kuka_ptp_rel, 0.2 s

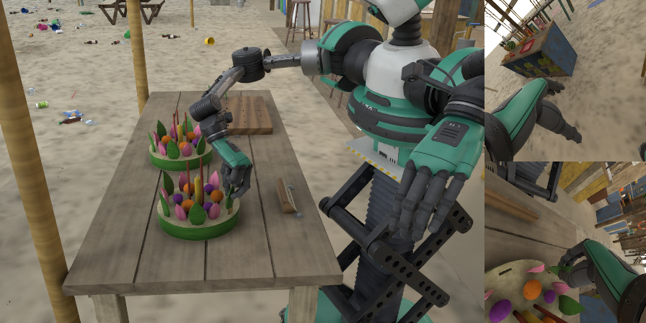R joints 84 45 -87 97 113 -67 -93, 455 -70 72, 25 13 -96, -66 75 -6, 3, tips 15 37 124, 24 55 125, 6 56 125, -10 42 59, -21 40 54. L joints 83 113 -52 136 86 -78 47, 349 401 281, -1 0 -100, -94 -34 0, 96, tips 15 12 123, 21 -106 124, 4 -106 125, -13 -107 122, -28 -104 102. Torso joints 261. Base. Camera 783 762 612, -35 -82 -45, -92 39 0

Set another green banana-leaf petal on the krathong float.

R: PTP_REL {A1 -0.58, A2 -0.15, A3 -0.16, A4 -0.23, A5 -0.37, A6 0.44, A7 -0.32}
R: GRIP(0.0)
